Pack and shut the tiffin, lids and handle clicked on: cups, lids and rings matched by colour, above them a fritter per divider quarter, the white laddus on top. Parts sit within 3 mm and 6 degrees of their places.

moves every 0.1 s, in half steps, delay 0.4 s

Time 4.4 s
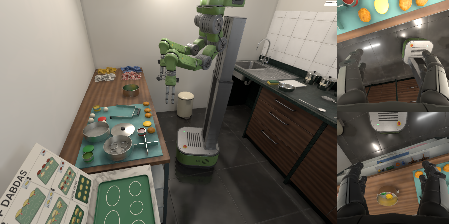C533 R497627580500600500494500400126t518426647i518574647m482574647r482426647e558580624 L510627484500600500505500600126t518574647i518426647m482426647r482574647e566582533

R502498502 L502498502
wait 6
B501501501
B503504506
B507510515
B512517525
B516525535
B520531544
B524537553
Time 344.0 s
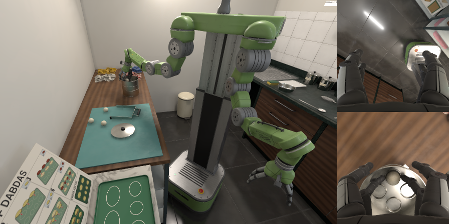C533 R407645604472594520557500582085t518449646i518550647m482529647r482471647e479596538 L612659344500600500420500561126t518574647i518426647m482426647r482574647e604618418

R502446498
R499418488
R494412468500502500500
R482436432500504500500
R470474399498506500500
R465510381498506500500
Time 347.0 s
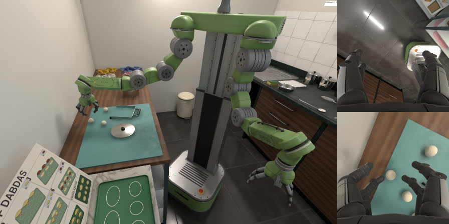C533 R370658480479594526577500563085t518449646i518550647m482529647r482471647e459597481 L612659344500600500420500561126t518574647i518426647m482426647r482574647e604619418

hold
hold
hold
hold
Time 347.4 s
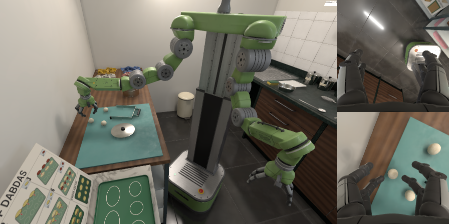C533 R370658479479594527578500563085t518449646i518550647m482529647r482471647e458596480 L612659344500600500420500561126t518574647i518426647m482426647r482574647e604619418

R502498504
hold
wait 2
R502516502
R502534502
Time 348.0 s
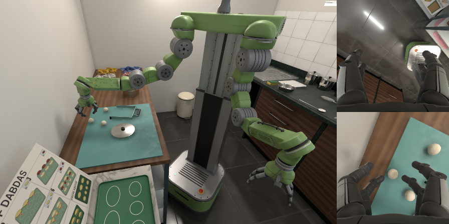C533 R370658479479594527578500563085t518449646i518550647m482529647r482471647e459596480 L612659344500600500420500561126t518574647i518426647m482426647r482574647e604619418

R502542502
R502538502
R504532502
R502522502
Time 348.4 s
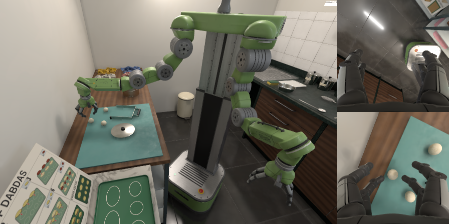C533 R370663480479594527578500563085t518449646i518550647m482529647r482471647e458597480 L612659344500600500420500561126t518574647i518426647m482426647r482574647e604619418

R502514500
R502510500
hold
hold
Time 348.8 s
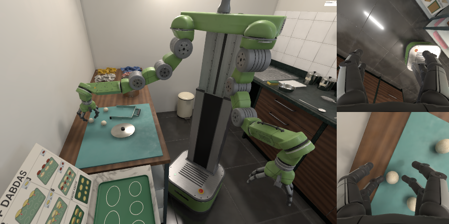C533 R370669480479594527578500563085t518449646i518550647m482529647r482471647e458598480 L612659344500600500420500561126t518574647i518426647m482426647r482574647e604619418

hold
Rm500498500r500502500
hold
hold
